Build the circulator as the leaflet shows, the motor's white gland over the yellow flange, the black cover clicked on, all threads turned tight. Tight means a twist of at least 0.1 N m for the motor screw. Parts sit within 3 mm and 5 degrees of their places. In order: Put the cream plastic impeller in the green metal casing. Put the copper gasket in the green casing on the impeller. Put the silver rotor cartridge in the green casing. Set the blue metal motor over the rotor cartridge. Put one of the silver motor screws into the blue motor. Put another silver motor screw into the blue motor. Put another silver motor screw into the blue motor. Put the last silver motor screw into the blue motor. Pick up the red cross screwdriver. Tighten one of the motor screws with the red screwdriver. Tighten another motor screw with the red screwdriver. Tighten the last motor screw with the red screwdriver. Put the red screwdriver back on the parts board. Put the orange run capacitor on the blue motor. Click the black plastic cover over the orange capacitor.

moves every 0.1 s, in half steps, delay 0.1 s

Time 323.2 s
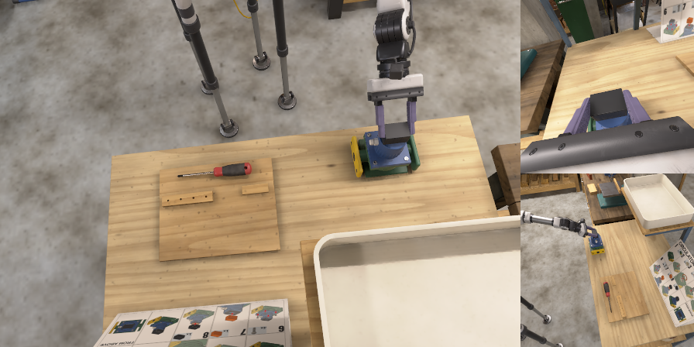C570 R558712347506555416400499493056e556655483

R499502502
R499496502
R499494502
hold
hold
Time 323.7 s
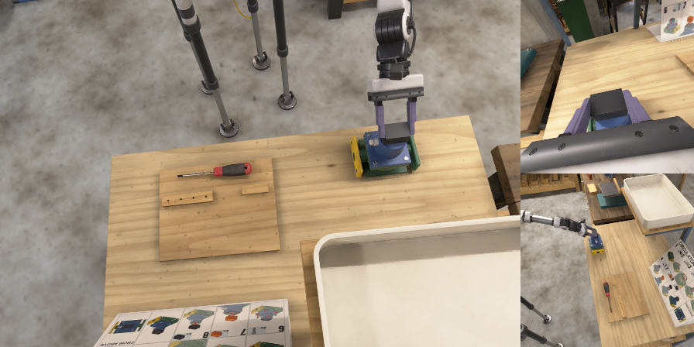C570 R558712347506556417400499493055e556654483

R501498502500500500500
hold
hold
hold
R500500500
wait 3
R500500500500500500512
hold
hold
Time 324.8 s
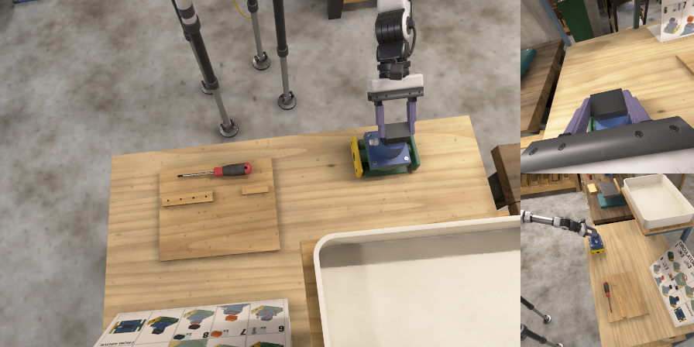C570 R558712347506556417400499493055e556654483

hold
hold
hold
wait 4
R500490506501500502500
R498478513
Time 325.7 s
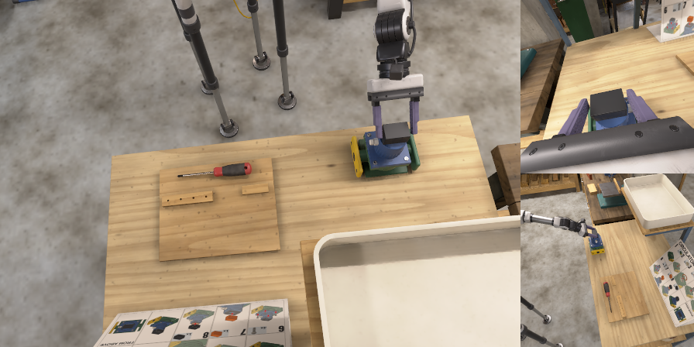C570 R557711347505556417400499493067e556654483

R499466523501500502500
R497458532
R498446540
R495438547e476460551
R497434551e473470556
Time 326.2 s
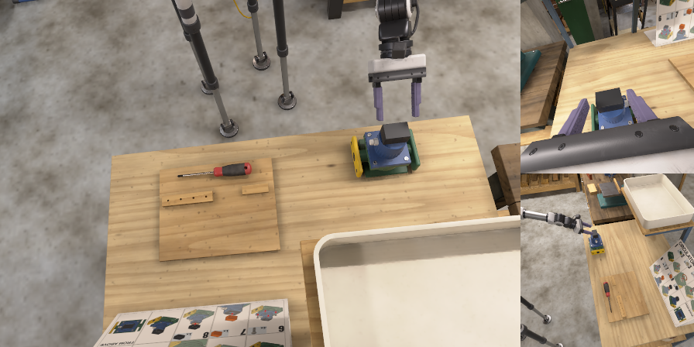C570 R557699356505556417400498493067e551642492

R497438551e472476559
R497452539e476478545
R497468524e486492529
R499484511e494500514
Re498502507
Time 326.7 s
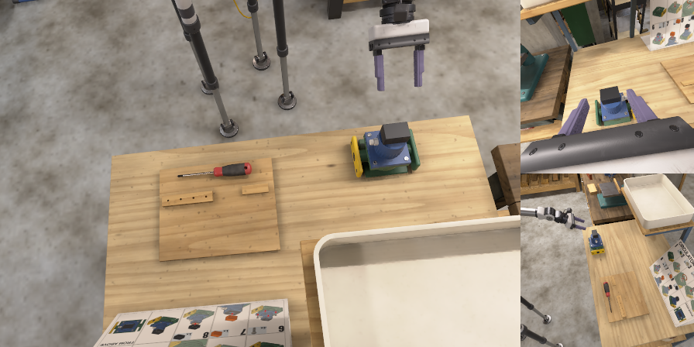C570 R556688365505556417400498493067e546638502

hold
hold
hold
R500500500
hold
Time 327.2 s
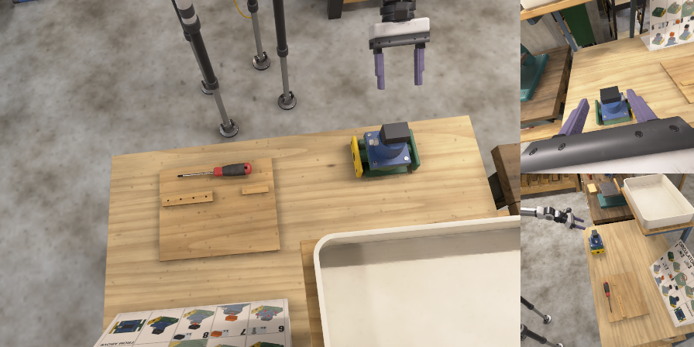C570 R556688365505556417400498493067e546638502

hold
hold
hold
hold
hold
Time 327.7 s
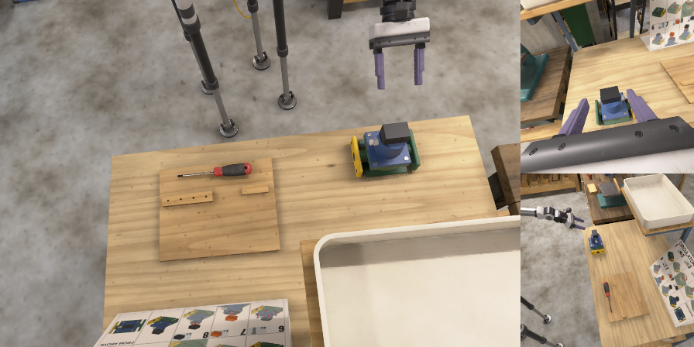C570 R556688365505556417400498493067e546638502

done
